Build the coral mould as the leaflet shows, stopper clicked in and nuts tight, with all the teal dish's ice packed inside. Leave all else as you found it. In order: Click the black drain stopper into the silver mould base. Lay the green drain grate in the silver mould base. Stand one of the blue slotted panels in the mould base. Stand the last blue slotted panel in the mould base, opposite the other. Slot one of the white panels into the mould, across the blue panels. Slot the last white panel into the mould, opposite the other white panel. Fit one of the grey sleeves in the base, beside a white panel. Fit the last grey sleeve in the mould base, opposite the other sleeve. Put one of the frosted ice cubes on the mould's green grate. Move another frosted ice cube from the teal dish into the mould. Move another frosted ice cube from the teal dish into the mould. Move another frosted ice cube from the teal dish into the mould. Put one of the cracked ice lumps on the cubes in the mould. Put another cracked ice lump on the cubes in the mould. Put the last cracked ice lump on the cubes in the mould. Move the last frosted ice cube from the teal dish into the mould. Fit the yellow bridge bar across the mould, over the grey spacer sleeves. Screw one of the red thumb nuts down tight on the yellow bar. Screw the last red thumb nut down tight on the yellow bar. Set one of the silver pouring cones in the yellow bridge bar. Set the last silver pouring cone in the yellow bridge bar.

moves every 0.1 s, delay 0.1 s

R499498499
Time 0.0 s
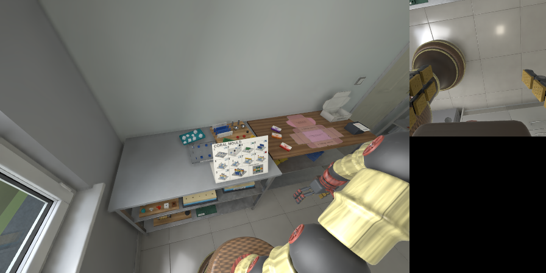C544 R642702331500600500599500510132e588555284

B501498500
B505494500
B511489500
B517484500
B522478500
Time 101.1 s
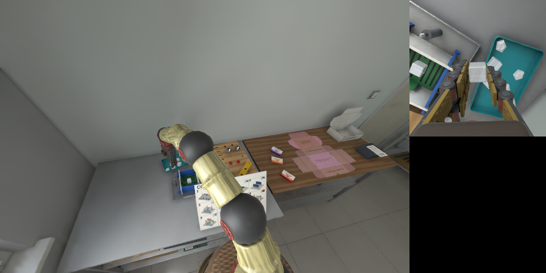C545 R448714393499600501435499576027e500582318

R539502455499528499500
R532503463498524499500
R523503474498517499500
R515503484499511499500
R509502491500506500500
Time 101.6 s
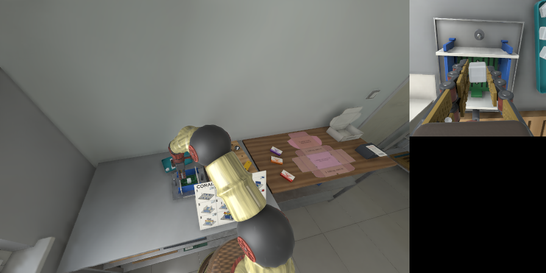C544 R463715375500600500472500596027e506573311

R505501495500503500500
hold
R501499498
hold
hold
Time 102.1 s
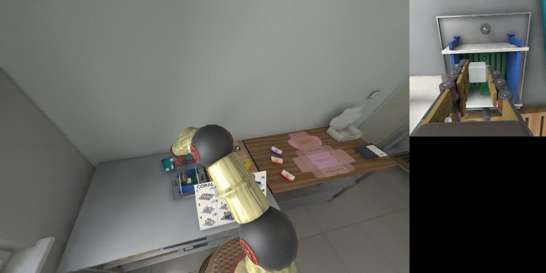C544 R465716372500600500477500597027e507572310

hold
hold
hold
R501499500
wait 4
R501502499
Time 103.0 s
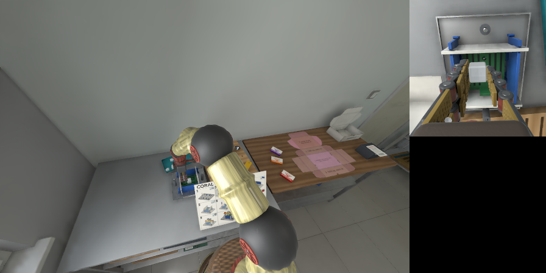C545 R465717373500600500477500597027e507572310

R501507499
R501514499
R501518499
R501522498
R501523499
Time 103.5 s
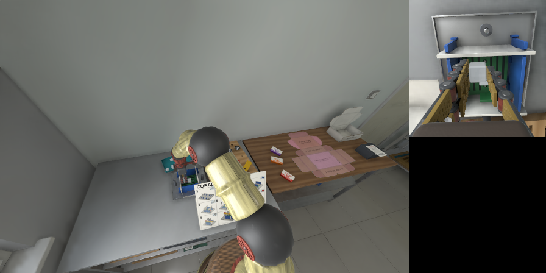C544 R465724372500600500477500597027e505576312

R501521499
R502517499
R501510499
R501505499
R501501499
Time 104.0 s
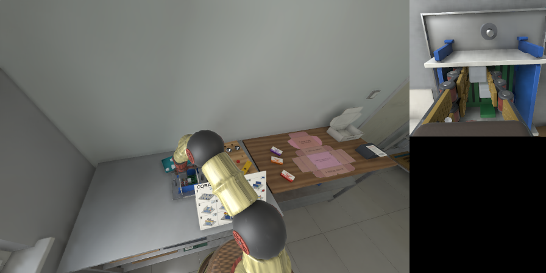C545 R465734372500600500477500597027e503583316

hold
hold
R501498499500500500510
R501497499500500500506
hold
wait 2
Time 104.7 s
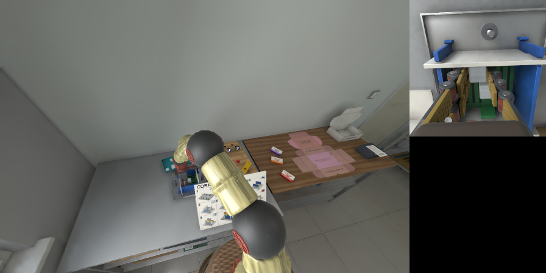C545 R465734372500600500477500597027e502583316

hold
hold
hold
R501494499
R501487499
R501473499
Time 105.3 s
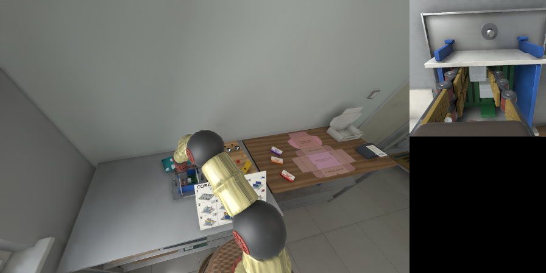C545 R465733372500600500477500597033e503583316

R501463499
R501462500
R500470501500500500504
R495483508500501500500
R488493517
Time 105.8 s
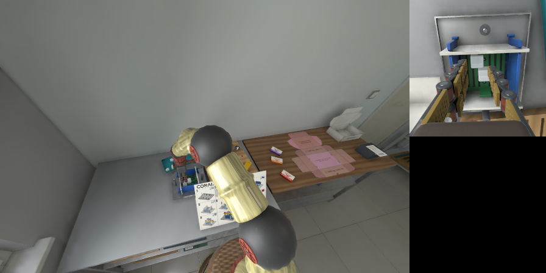C544 R465717373500600501477499597033e506573311

R478498531499501500500
R470499543499502500500
R466499550500502500500
R466500549501502500500
R469502543
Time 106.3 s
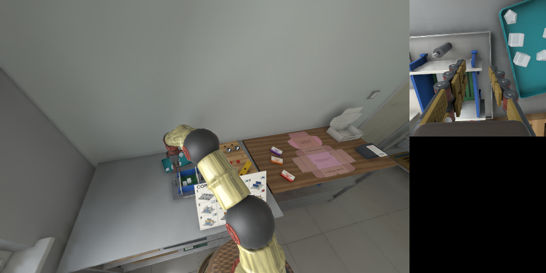C545 R451717393501600499480501598037e500585320

R475507536501501501500
R483517525
R490525516501501501500
R495527508
R498524504
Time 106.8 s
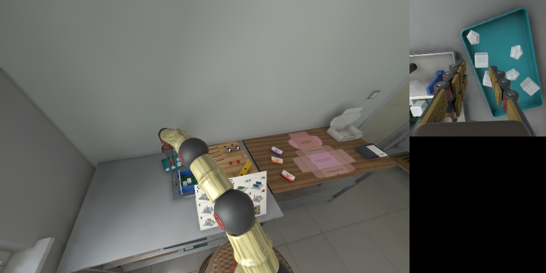C545 R440727408501600499482501598037e492608331

R500515501
R501507499
R502501499
hold
hold
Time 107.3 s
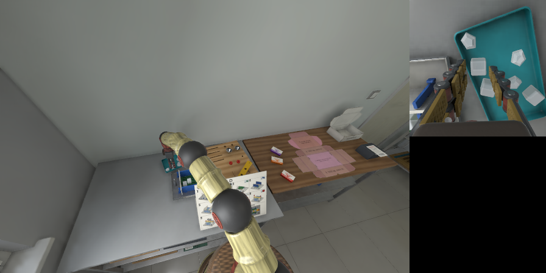C545 R439733409500600499482501598037e491611332

hold
R500500499
R500502500
R501505500
R501507499501500500485
R502507498
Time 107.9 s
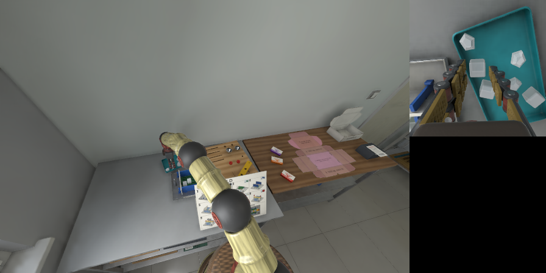C545 R439734410500600500482501598037e491613333

R501504498
hold
hold
R502498499
hold
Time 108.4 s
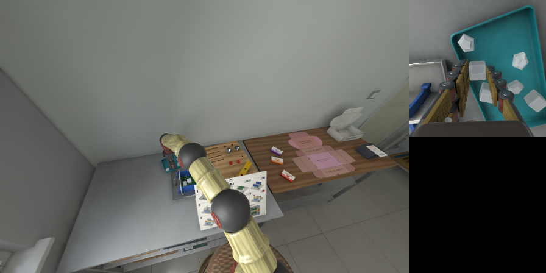C545 R439737409500600500482500598028e490614333

hold
R501498498500500500494
hold
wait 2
R502494499
R502489499
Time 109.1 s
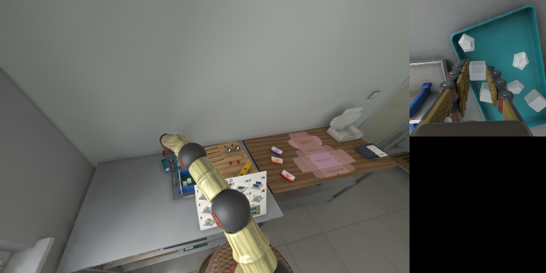C545 R439737409500600500482500598027e490613333

R501476499
R502463498500501501500
R504453496500506501500
R510454491499513500500
R517463485499524499500
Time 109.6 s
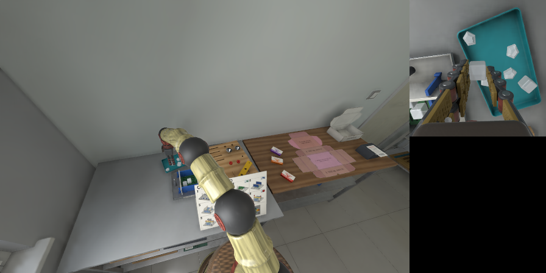C545 R441719408499600500492500600027e494600329

R524475479499535499500
R529487474499542500500
R530493473500545500500
R530498473499546499500
R530499473499545499500
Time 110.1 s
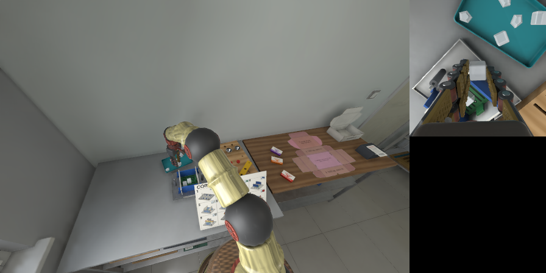C545 R454712396499600500562500578027e502583321

R528501475499542499500
R525501477500538500500
R520502482500529500500
R515502487499521500500
R509501493499512499500
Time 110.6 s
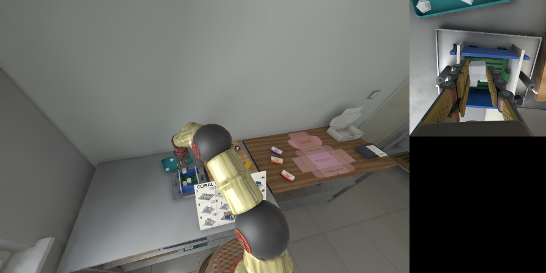C544 R465714386499600501595500531027e507577316

R505501496499506499500
hold
hold
hold
R501502499501500501500
